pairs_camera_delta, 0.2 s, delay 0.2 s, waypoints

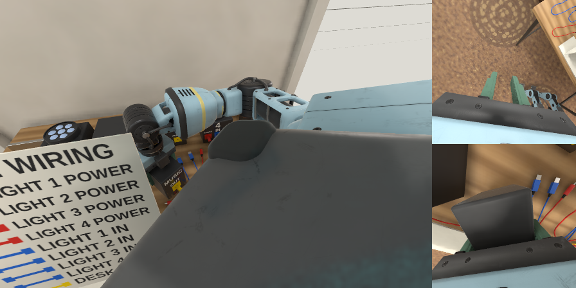R -173 90 553, 0 66 75, 65 -57 50, 80. L -464 498 -135, -29 49 82, 54 -62 57, 30. Base. Head -58 48. Camera 565, 0 -67 -74

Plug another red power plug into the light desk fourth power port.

R: position x=-19 y=-7 z=+5 rotation rx=+0.0 ry=+11.5 rz=+13.1 grip=-10 | L: position x=+0 y=+1 z=+0 rotation rx=+0.2 ry=+0.1 rz=-0.2 | base forward=+0 left=+0 turn_left=+0.0
